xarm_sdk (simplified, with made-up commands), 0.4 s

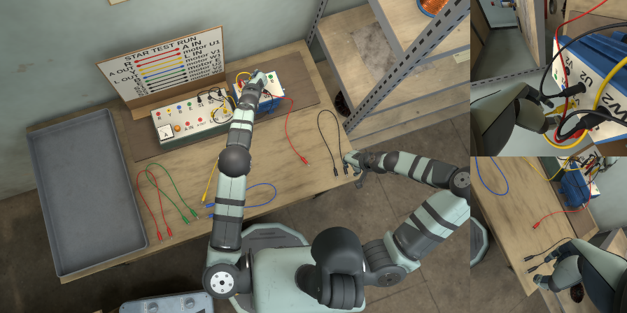R 382 -257 971, -29 -16 -94, 80 49 -33, 17, tips 12 19 104, 13 60 105, 6 36 62, -8 34 55. L 738 76 1017, 64 36 -68, -49 87 0, 10, tips 13 -23 104, 13 -55 105, 6 -36 62, -8 -34 55. Base. Camera 142 170 2268, 24 -1 -97, -6 -100 0
right.set_servo_cartesian([382.3, -257.2, 970.9, -160.5, -0.7, 121.3])
right.set_gripper_position(176)
right.move_thumb(12.4, 18.8, 104.3)
right.move_index(12.9, 60.1, 105.2)
right.move_middle(5.7, 36.2, 62.2)
right.move_ring(-8.1, 33.6, 55.0)
left.set_servo_cartesian([738.4, 75.9, 1017.4, -179.7, 47.1, -150.5])
left.set_gripper_position(106)
left.move_thumb(12.9, -22.9, 104.3)
left.move_index(12.8, -54.9, 105.1)
left.move_middle(5.6, -36.3, 61.6)
left.move_ring(-8.4, -34.0, 55.4)
base.move(0.0, 0.0, 0.0)

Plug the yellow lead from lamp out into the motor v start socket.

right.set_servo_cartesian([382.1, -257.1, 971.0, -160.4, -0.7, 121.3])
right.set_gripper_position(174)
right.move_thumb(12.5, 18.7, 104.4)
right.move_middle(5.7, 36.3, 61.8)
right.move_ring(-8.1, 33.5, 55.1)
left.set_servo_cartesian([738.2, 76.1, 1017.7, -179.7, 47.2, -150.5])
left.set_gripper_position(1)
left.move_thumb(12.2, -30.0, 104.3)
left.move_index(13.0, -48.2, 105.1)
left.move_middle(5.6, -36.4, 61.9)
left.move_ring(-8.4, -34.0, 55.5)
